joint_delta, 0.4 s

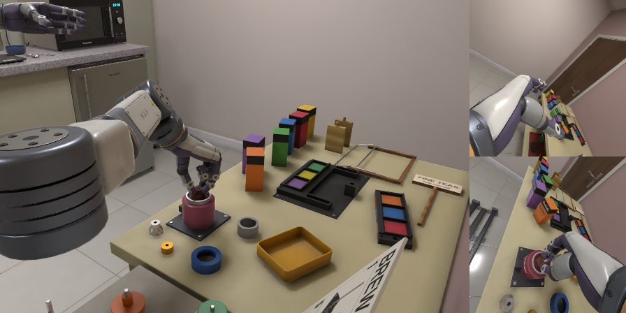R joints 114 75 -116 112 61 -66 64, 546 -403 88, 0 0 -100, 94 -35 1, 9, tips 15 34 124, 24 59 125, 6 57 126, -10 40 63, -21 39 57. L joints 57 16 -15 116 42 -75 91, 587 48 386, 28 -94 -17, -96 -27 -6, 96, tips 15 12 123, 21 -106 124, 4 -106 125, -13 -107 122, -28 -104 102. Torso joints 591. Camera 30 -847 471, 75 51 -42, 57 -82 2

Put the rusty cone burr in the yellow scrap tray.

R512493512501510466517491t502522492i498490497m499487494r500500495l500500497 L500501501501501500500500
